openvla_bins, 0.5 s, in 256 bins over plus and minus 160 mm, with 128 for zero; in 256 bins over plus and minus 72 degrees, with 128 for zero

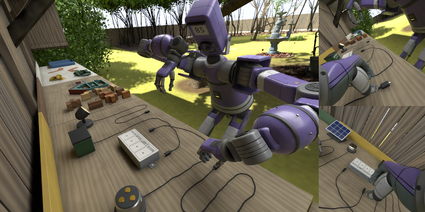R 38 -82 767, 7 89 45, -79 32 -52, 23, tips 15 27 124, 21 66 125, 4 66 125, -12 67 122. L 203 202 574, 15 78 61, 61 41 -68, 23, tips 15 -27 124, 21 -66 125, 4 -66 125, -12 -66 122. Base. Camera 513, -7 -89 -45

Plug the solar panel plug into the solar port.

128 128 128 128 128 128 62 128 128 128 128 128 128 128 128 128 128 128 128 144 146 148 128 128 128 60 128 127 128 128 128 128 128 129 128 128 129 128 128 128 128
